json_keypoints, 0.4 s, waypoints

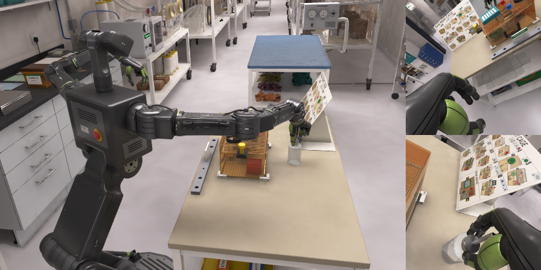R 614 -463 931, -1 4 -100, 99 12 -1, 26, tips 15 27 124, 24 68 125, 6 68 124, -10 43 56, -22 42 51. L 411 311 1112, 0 0 -100, -65 76 0, 34, tips 15 -22 124, 24 -71 125, 6 -71 125, -10 -41 66, -22 -39 59. Base. Camera -691 -1115 1665, 67 61 -44, 65 -75 -5
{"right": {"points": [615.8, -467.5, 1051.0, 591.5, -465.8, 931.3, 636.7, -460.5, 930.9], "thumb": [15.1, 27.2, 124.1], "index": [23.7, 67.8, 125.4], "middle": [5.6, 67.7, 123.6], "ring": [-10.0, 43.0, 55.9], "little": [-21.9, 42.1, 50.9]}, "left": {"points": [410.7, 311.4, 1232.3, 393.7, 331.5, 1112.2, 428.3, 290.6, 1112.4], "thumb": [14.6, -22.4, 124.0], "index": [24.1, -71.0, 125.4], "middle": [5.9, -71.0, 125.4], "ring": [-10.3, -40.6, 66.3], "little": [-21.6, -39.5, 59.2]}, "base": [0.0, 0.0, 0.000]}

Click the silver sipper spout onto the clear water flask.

{"right": {"points": [616.6, -468.8, 1052.1, 599.0, -466.2, 932.4, 629.8, -462.9, 931.9], "thumb": [16.5, 44.9, 118.9], "index": [21.8, 55.9, 122.4], "middle": [5.8, 59.6, 121.4], "ring": [-10.1, 43.2, 55.7], "little": [-21.1, 41.4, 50.7]}, "left": {"points": [411.6, 309.9, 1232.5, 394.4, 330.2, 1112.4, 429.2, 289.0, 1112.5], "thumb": [14.7, -21.6, 124.1], "index": [24.1, -71.6, 125.4], "middle": [5.9, -70.9, 125.3], "ring": [-10.3, -40.6, 66.5], "little": [-21.3, -39.5, 58.5]}, "base": [-0.1, 0.0, 0.000]}
